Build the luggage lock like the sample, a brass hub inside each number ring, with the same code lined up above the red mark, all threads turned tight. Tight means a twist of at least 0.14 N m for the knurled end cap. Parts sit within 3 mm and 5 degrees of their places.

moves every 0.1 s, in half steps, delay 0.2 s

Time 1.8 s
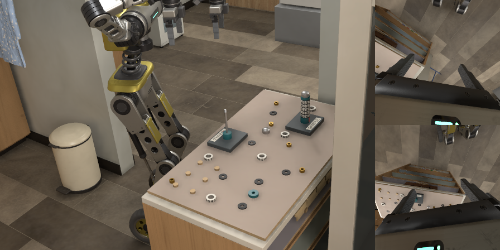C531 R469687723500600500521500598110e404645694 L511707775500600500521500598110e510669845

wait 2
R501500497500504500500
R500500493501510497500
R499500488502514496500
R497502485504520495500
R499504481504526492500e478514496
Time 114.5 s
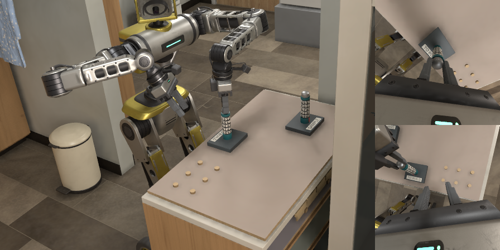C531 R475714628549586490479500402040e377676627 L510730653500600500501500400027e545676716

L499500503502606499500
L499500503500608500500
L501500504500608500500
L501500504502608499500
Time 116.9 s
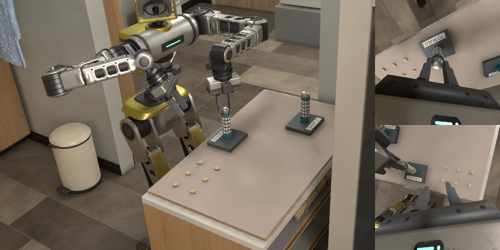C531 R475714628549586490479500402040e377676627 L510731653500600500597500523028e545684715

L500500500500544500500
L500500500500538500500
L500500500500532500500
L500500500500526500500
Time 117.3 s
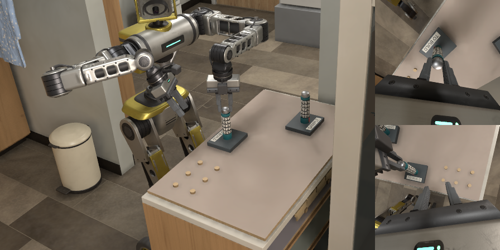C531 R475714628549586489479500402040e377676627 L510731653500600500599500484027e545684715

L500500500500516500500
hold
hold
L500500500500502500513
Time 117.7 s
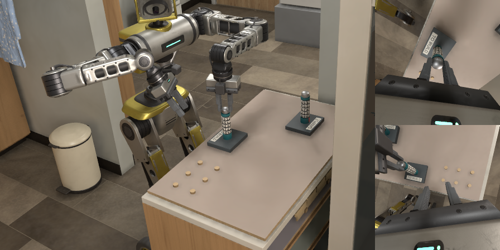C531 R475714628549586489479500402040e377676627 L510731653500600500595500467027e545684715

hold
hold
hold
L500498500
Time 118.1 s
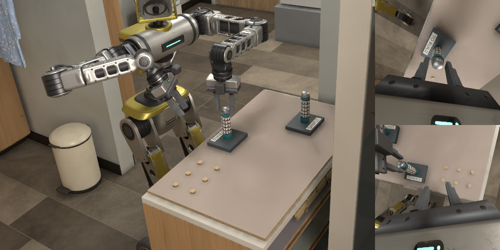C531 R475714628549586489479500402040e377676627 L510731653500600500594500467040e545684715

L501482502
L502464503500496500500
L508458516500486500500
L513462530500474500500
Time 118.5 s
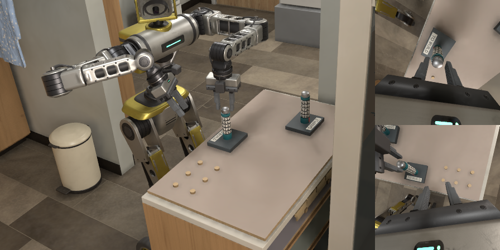C531 R475714628549586490479500402040e377676627 L510729653500600500594500466040e545683715

L518470538500468500500
L518478538500464500500
L518484538500464500500
L518486541500464500500
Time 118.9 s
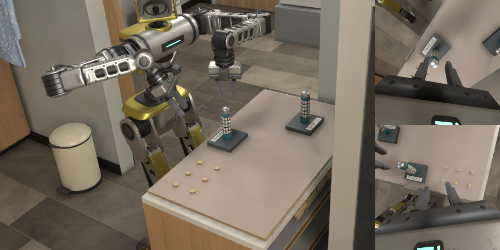C531 R475714628549586490479500402040e377676627 L513720659500600500599500486040e548679719

L518488541500464500500
L518488541502462499500e522476540
L520488540503462501500e520464544
L520488540501464502500
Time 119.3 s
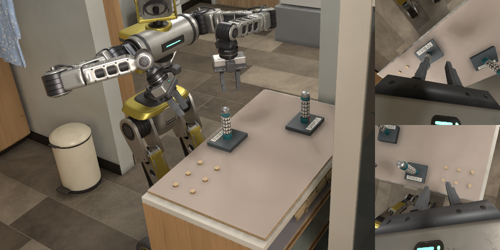C531 R475714628549586490479500402040e377676627 L517718668500600499599500514040e554678727

L517488537500470500500
L515488533500478500500
L511488527500486500500
L508490519500492500500
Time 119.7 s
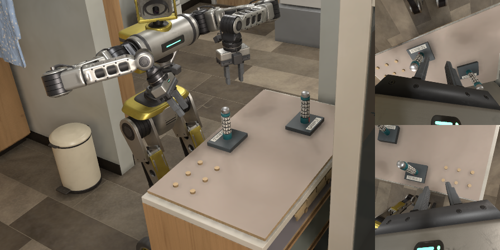C531 R475714628549586489479500402040e377676627 L520715676500600500593500536040e558673736

L504494509
L502498503
hold
hold
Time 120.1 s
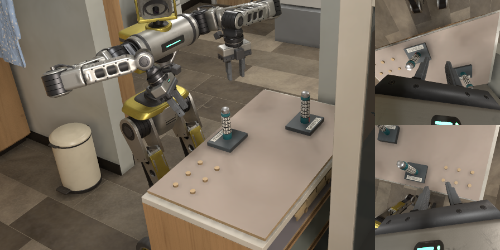C531 R475714628549586490479500402040e377676627 L522713680500600500590500543040e560672740

hold
hold
hold
hold
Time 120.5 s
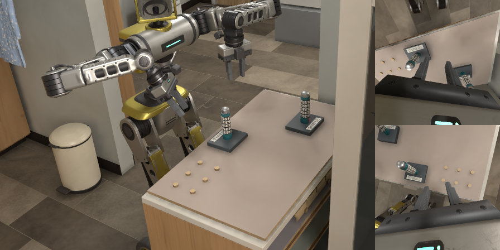C531 R475714628549586489479500402040e377676627 L522713680500600500590500543040e560672740

hold
hold
hold
hold
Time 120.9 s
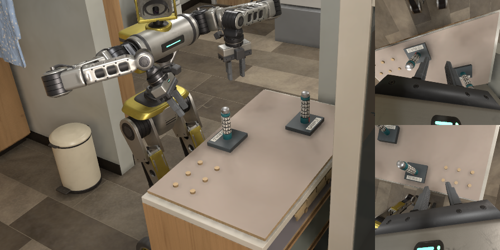C531 R475714628549586489479500402040e377676627 L522713680500600500590500543040e560672740

done
